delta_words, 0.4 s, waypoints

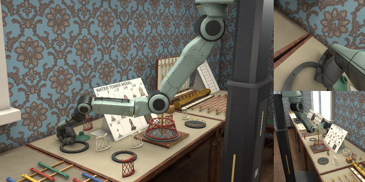R -353 590 1370, -1 100 1, -80 -2 60, 2, tips 22 38 129, 25 67 131, 8 52 79, -13 50 71. Base. Camera 1348, 0 22 98, 100 -1 0

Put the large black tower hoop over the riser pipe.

R right 3 up 17 tipaway 4 cw 1 tipleft 6 close 2t502519490i504481488m500501497r500501497
